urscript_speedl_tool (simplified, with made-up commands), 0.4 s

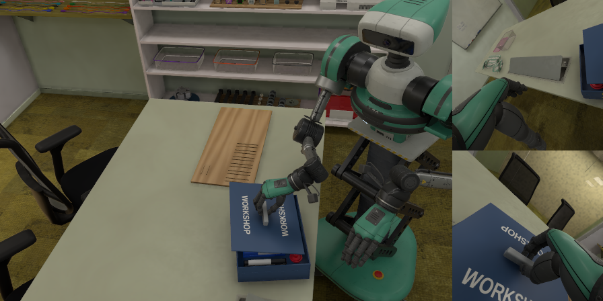R 64 1057 978, -29 96 0, -96 -29 -1, 10, tips 14 35 124, 23 60 125, 7 60 125, -10 43 56, -22 42 51. L 300 951 739, -1 100 -1, 79 1 62, 96, tips 15 12 123, 21 -106 124, 4 -106 125, -13 -107 122, -28 -104 102. Base. Camera 1196, -4 63 78, 100 6 0

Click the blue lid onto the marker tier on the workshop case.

right: speedl(in_tool([0.032, -0.027, 0.029, -0.01, -0.01, -0.01]), a=5)
right: rq_move(255)
right: set_thumb([0.000, 0.000, 0.000])
right: set_index([0.000, 0.000, 0.000])
right: set_middle([0.000, 0.000, 0.000])
right: set_ring([0.000, 0.000, 0.000])
right: set_little([0.000, 0.000, 0.000])
left: speedl(in_tool([0.000, 0.000, 0.000, 0.00, 0.00, 0.00]), a=5)
left: rq_move(0)
left: set_thumb([0.000, 0.000, 0.000])
left: set_index([0.000, 0.000, 0.000])
left: set_middle([0.000, 0.000, 0.000])
left: set_ring([0.000, 0.000, 0.000])
left: set_little([0.000, 0.000, 0.000])
set_base([0.000, 0.000, 0.000])
